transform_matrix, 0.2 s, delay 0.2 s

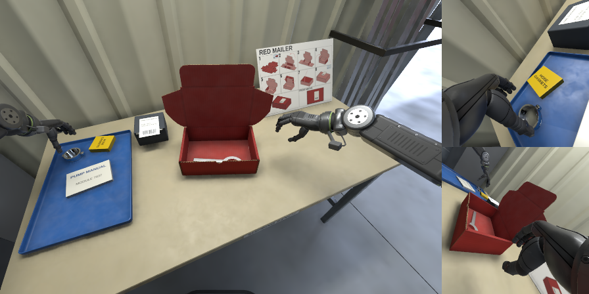R 580 -212 918, 23 35 -91, 50 76 42, 39, tips 13 13 104, 17 65 105, 3 65 105, -10 66 102, -23 68 92. L 590 553 873, 0 0 -100, -100 -5 0, 76, tips 13 5 105, 17 -83 105, 4 -84 105, -11 -84 102, -23 -81 89. Base. Head 0 47. Camera 133 1 1336, 68 0 -73, 0 -100 0
right matrix: -0.831 0.504 0.234 0.580 0.556 0.755 0.347 -0.212 -0.002 0.419 -0.908 0.918; gripper: 0.039; thumb: 0.013 0.013 0.104; index: 0.017 0.065 0.105; middle: 0.003 0.065 0.105; ring: -0.010 0.066 0.102; little: -0.023 0.068 0.092
left matrix: 0.049 -0.999 0.001 0.590 -0.999 -0.049 -0.004 0.553 0.004 -0.001 -1.000 0.873; gripper: 0.076; thumb: 0.013 0.005 0.105; index: 0.017 -0.083 0.105; middle: 0.004 -0.084 0.105; ring: -0.011 -0.084 0.102; little: -0.023 -0.081 0.089
base: 0.000 0.000 0.000
head: 0.002 0.822

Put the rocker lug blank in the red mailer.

right matrix: -0.832 0.504 0.234 0.580 0.555 0.755 0.348 -0.212 -0.002 0.419 -0.908 0.917
left matrix: 0.052 -0.999 0.003 0.591 -0.999 -0.052 0.004 0.573 -0.004 -0.004 -1.000 0.857; gripper: 0.077; index: 0.018 -0.084 0.106; ring: -0.011 -0.083 0.102; little: -0.023 -0.083 0.088
head: -0.001 0.822
